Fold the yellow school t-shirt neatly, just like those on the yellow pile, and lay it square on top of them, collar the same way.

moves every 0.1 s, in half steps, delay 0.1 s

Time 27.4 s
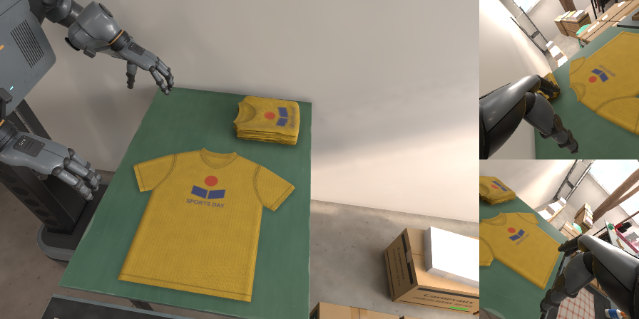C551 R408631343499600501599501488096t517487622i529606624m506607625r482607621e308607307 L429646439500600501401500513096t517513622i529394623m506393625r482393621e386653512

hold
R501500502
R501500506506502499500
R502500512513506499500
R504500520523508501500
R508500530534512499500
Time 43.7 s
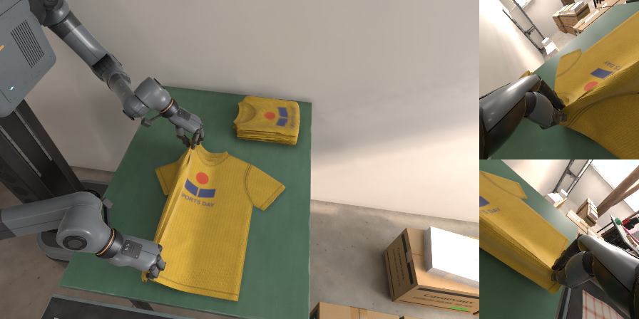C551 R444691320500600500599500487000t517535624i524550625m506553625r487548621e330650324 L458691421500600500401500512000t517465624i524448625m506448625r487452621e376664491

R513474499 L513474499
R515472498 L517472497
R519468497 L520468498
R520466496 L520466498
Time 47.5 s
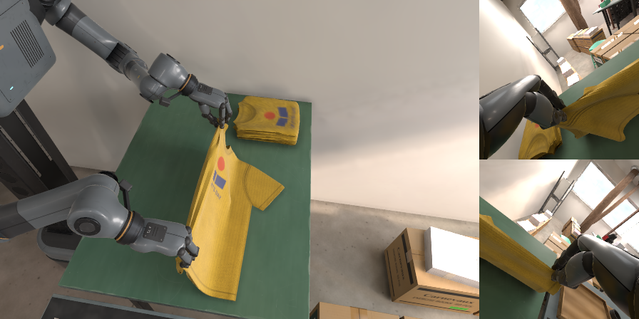C551 R469663317524597497596475488000t517535624i524551625m506553626r487548621e347646323 L483663418525597497404525512000t517465624i524448625m506448625r487452621e394653489

R481512503496500477500 L484512504497500479500
R480512502497500479500 L483514503497500479500
R480516502498500480500 L481516503497500479500
R479518503498500480500 L478518505497500479500e472514527
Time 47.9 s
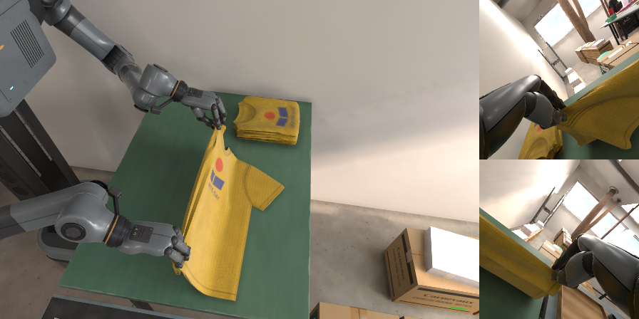C551 R465665318541591495591459488000t517535624i524551625m506553626r487548621e337653327 L480665418540591495409541512000t517464624i524448625m506447625r487452621e387658494

R474522503497500481500 L476520506497500481500
R472524504497500483500 L473522506497500483500
R472524504497500486500 L472524504498500488500
R474524503499500489500 L474524503499500489500
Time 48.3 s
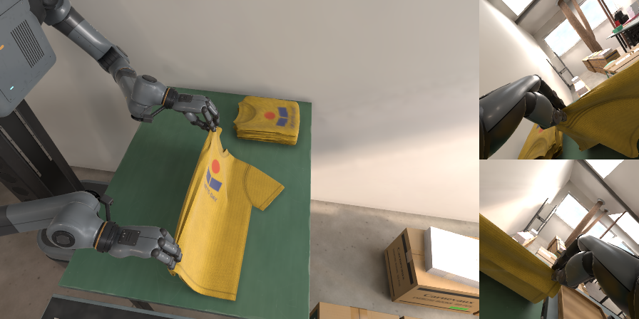C551 R461669318553585493584447489000t517536624i524551625m506553626r487548621e328658333 L475669419553585493416553511000t517464624i524448625m506447625r487452621e380661499

R474524503 L475522505
R475522505 L475522505
R475520505 L475520505
R475522505 L475522505
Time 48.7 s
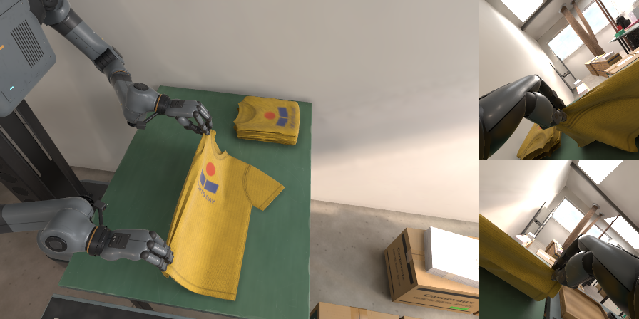C551 R455674319557582493581443489000t517536624i524551625m506553626r487548621e321660337 L470674420557582493419557511000t517464624i524448625m506447625r487452621e374663501

R474522503 L477520504
R476520502 L477520504
R476518502 L477520504e485502510
R477520504 L477520504e487502510
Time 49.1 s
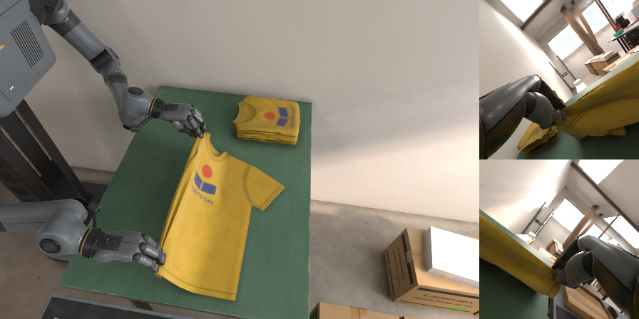C551 R450678320557582493581443489000t517536624i524551625m506553626r487548621e316661340 L464679420557582492419557511000t517464624i524448625m506447625r487452621e370665503

R477518504 L477518504500498500500e486504508
R479518503 L477518504
R480516502 L480516504
R480516502 L481514503
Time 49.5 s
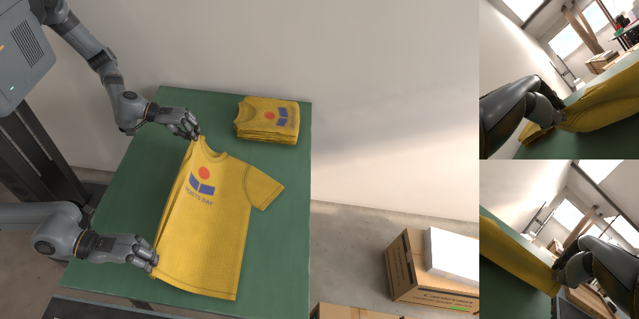C551 R445682320557582493581443489000t517536624i524551625m506553626r487548621e311661342 L459683421557582493419557510000t517464624i524448625m506447625r487452621e367666505

R481514503 L483514503
R483512503 L486514503
R491508500 L492508502
hold
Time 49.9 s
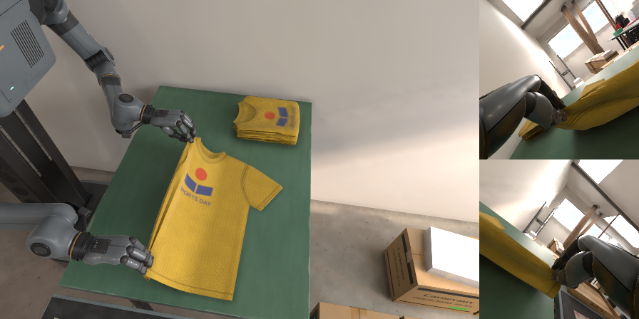C551 R441685321557582493581443489000t517536624i524551625m506553626r487548621e307660343 L456686422557582493419557510000t517464624i524448625m506447625r487452621e364666506

R500500500
hold
hold
hold
R494506501 L494504501
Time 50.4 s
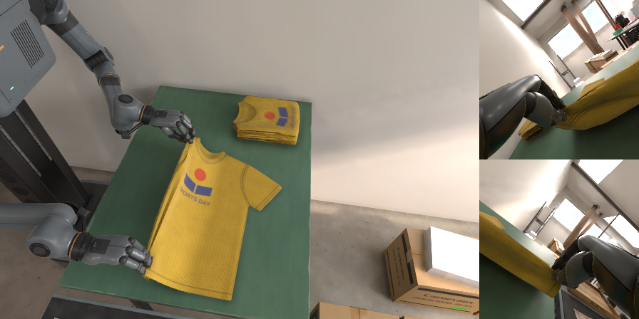C551 R441686321557582493581443489000t517536624i524551625m506553626r487548621e307660344 L455686422557582493419557510000t517464624i524448625m506447625r487452621e364666506

R488512502 L488510502
R483514503 L483514503
R483514503 L481514503
R480516502 L481516503
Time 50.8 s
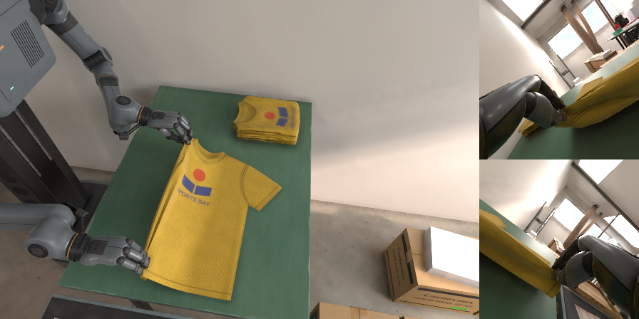C551 R438688321557582493581443489000t517536624i524551625m506553626r487548621e305660345 L453689422557582493419557510000t517464624i524448625m506447625r487452621e362666507

R479516503 L479516503
R477516504 L477518504
R477518504 L477518504
R477520504 L477520504
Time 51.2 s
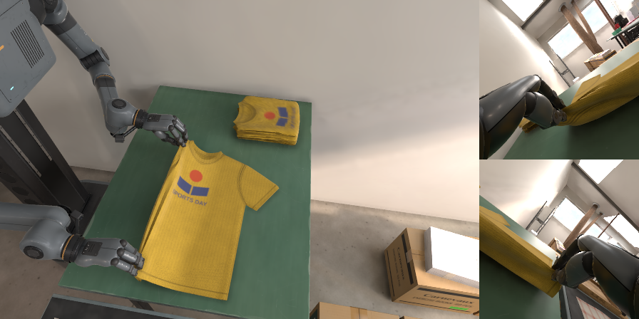C551 R433692322557582493581443489000t517536624i524551625m506553626r487548621e301660347 L448692422557582493419557510000t517464624i524448625m506447625r487452621e359667508

R476520502 L477520504
R474518503 L477520504
R474518503 L475518505e490498510
R477518504498498501500 L475518505501500502500e492496511
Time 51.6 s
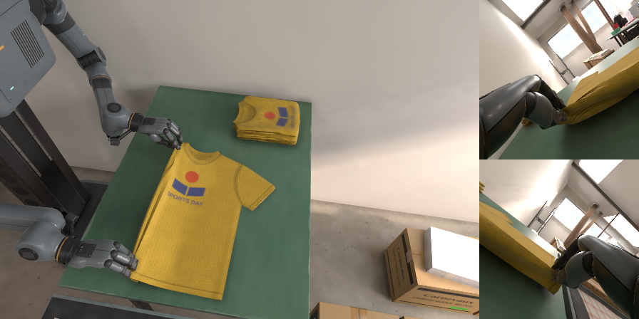C551 R429695322557582493581443489000t517536624i524551625m506553626r487548621e297659349 L443696423557582493419557510000t517464624i524448625m506447625r487452621e355667509

R477518504500498504500 L477518504502500503500
R479516503501500506500 L479516503500500504500
R478514501501500506500 L479514503501500506500
R479514503501500506500 L480514504501500506500
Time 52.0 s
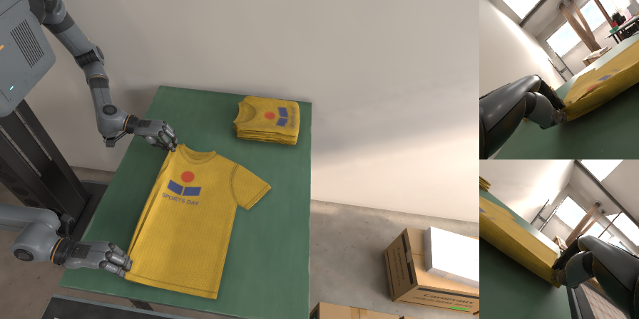C551 R423700323554584493583445489000t517536624i524551625m506553626r487548621e294657349 L438700424555584493417555510000t517464624i524448625m506447625r487452621e353667511

R481512503501500506500 L481512503501500506500
R485510502499500507500 L483512503501500506500
R487508501 L487510501501500506500
R491506500499500503500
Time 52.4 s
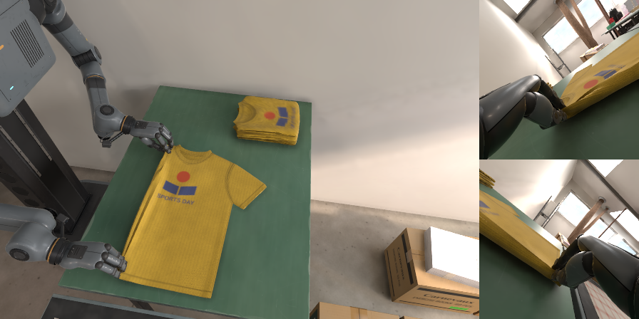C551 R419702324550586494586449489000t517536624i524551625m506553626r487548621e291655349 L434703424551586494415551511000t517464624i524448625m506447625r487452621e350667511

R496504500501500502500 L498500501
R500500500
hold
hold
hold
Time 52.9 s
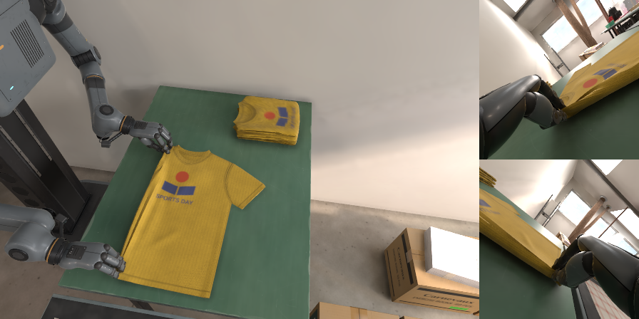C551 R419703324549587494586450489000t517536624i524551625m506553626r487548621e290655349 L433703424550587494414550511000t517464624i524448625m506447625r487452621e350667511

Lt507457476
Rt505537481i498478489m500488493r500502500 Lt505462481i498523489m500511494r500498500
Rt502517493i500499499m500501497r499512501 Lt502483493i500505497m500498498r499488501
Rt500493499i501515500m500512498r498520500 Lt500506499i501487500m500487500r498479500
Rt500486500i502519500m500517500r498517500 Lt500514500i502482499m500487499r498483500
Rt500481500i502519498m500516499r499509499 Lt500518500i502480498m500484499r499491499
Rt500488501i501511499m500509500r499507499 Lt500513500i501488499m500490500r499494499
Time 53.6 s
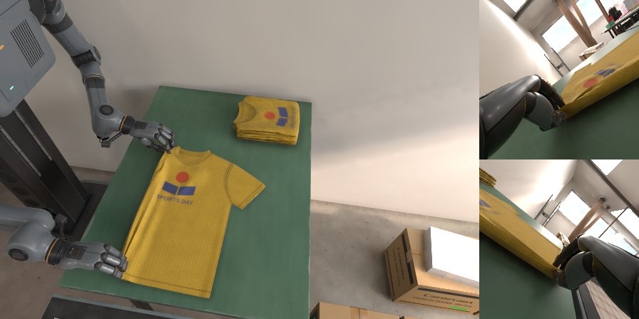C551 R419703324549587494586450489013t517533623i525562625m506563624r486565622e290655349 L433703424550587494414550511013t517467623i525439625m506437625r486435622e350667511

Rt500496500i500503499 Lt500504500i500496500m500495500
Ri500499500m500499500 Li500501501
Rt500501500 Lm500501500
Rt500501500 Lt500499500
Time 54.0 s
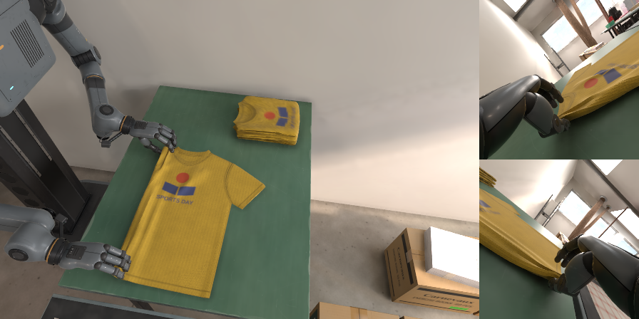C551 R419703324549587494586450489034t517521623i526572624m506572624r485572621e290655349 L433703424550587494414550511035t517479623i526428625m506428624r485429621e350667511

R498500501 L498500501i500501500
R496498500 L494498501
R491498500 L489498501
R488498502499500503500 L488498502499500503500
R483496503501500506500 L483496503499500507500
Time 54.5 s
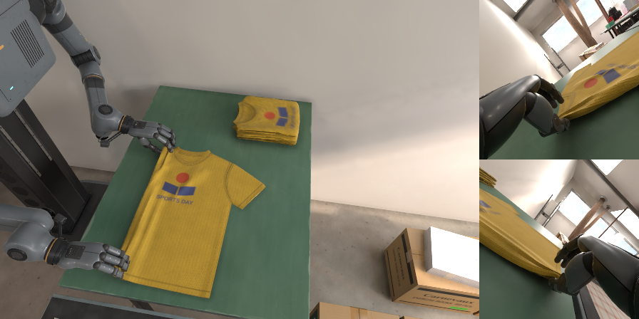C551 R418703324549587494586450489033t517522623i526571624m506571624r485572621e289654349 L432703425550587494414550511033t517478623i526429625m506429624r485429621e349667512

R481492503502500508500 L480494502500500509500
R480488504501500511500 L480490502503500510500
R481484503501500511500 L481484503502500512500
R487478501502500515500 L486478503502500515500
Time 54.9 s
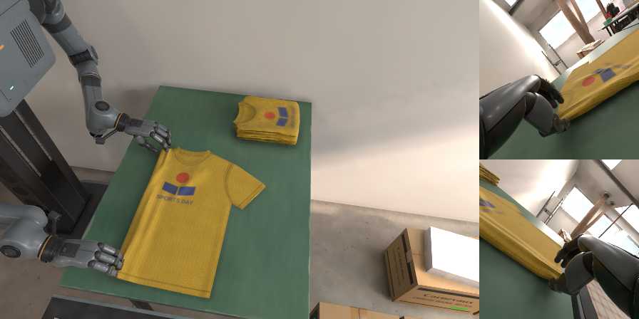C551 R413701325544590495589455489033t517522623i526571624m506571624r485572621e286651348 L428702425544589495411545511033t517478623i526429625m506429624r485429621e346667512

R493470499503500517500 L494470501503500517500
R498474501502500512500 L497474499502500512500
R501488502501500506500 L499488498501500506500
L500498500
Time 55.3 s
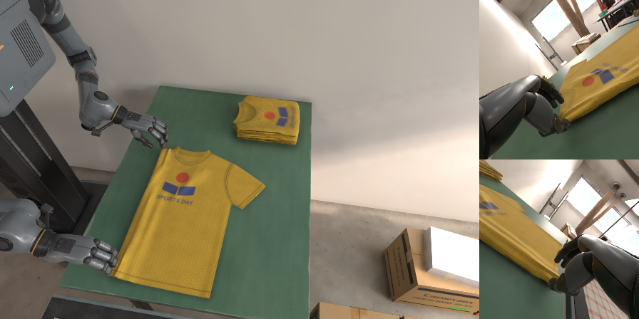C551 R411696325535594496593465488033t517522623i526571624m506571624r485572621e285647342 L426696425535594496407535512033t517478623i526429625m506429624r485429621e345667511

hold
Rt500499500i500501500m500502500r500501500 Lt500501500i500499500m500499500r500499500
R506492499499500503500t500493500i501507500m500507500r499507500 L506490499501500502500t500506500i501494500m500493500r499493500
R517478497500500504500t500488500i501512500m500512500r499512500 L514476497500502504500t500512500i501488500m500488500r499488500
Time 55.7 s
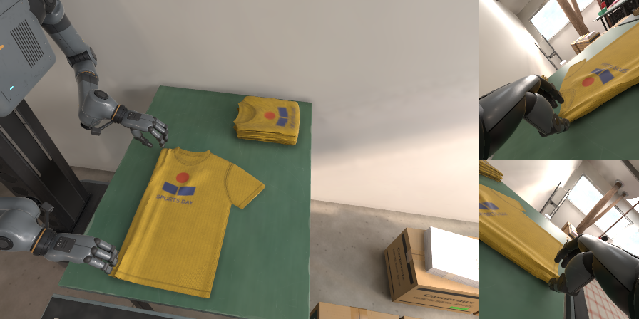C551 R411696325534594496593466488034t517522623i526572624m506572624r485572621e285646342 L426696425534594496407534512034t517479623i526428625m506428624r485428621e346667510

R528466496501500506500 L525466495499500507500e529504486
R534462495502500508500 L532462496500500509500
R541470496501500511500 L539468492501500511500
R545482495501500511500 L544482492501500511500
